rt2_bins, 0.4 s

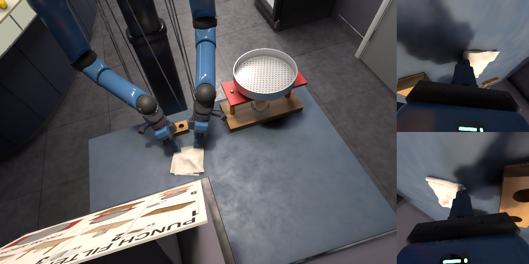R 368 -20 25, 44 22 -87, -90 15 -42, 2. L 381 64 27, 35 -36 -86, 90 -14 42, 3. Base. Camera 872 53 886, -54 3 -84, 27 95 -13

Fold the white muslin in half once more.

0 128 128 128 128 128 127 194 128 128 128 127 128 128 188 128 128 128
